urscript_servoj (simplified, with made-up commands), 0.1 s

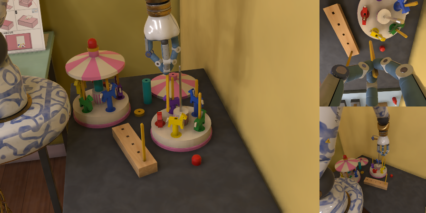R joints 30 21 34 108 -17 52 44, 500 -22 268, 6 -3 -100, 85 -52 7, 0, tips 0 -6 145, 9 3 147, -9 3 147. Torso joints 571. Base. Camera 339 -945 759, 12 83 -55, 98 -18 -4
servoj([0.5180, 0.3714, 0.5902, 1.8768, -0.3046, 0.9118, 0.7669])
rq_move(254)
set_thumb([0.000, -0.006, 0.145])
set_index([0.009, 0.003, 0.147])
set_middle([-0.009, 0.003, 0.147])
set_torso([0.571])
set_base([0.000, 0.000, 0.0000])

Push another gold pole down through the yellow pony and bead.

servoj([0.5198, 0.3936, 0.6183, 1.8383, -0.3327, 0.9297, 0.7015])
rq_move(255)
set_thumb([0.000, -0.002, 0.143])
set_index([-0.003, 0.000, 0.141])
set_middle([0.001, -0.001, 0.140])
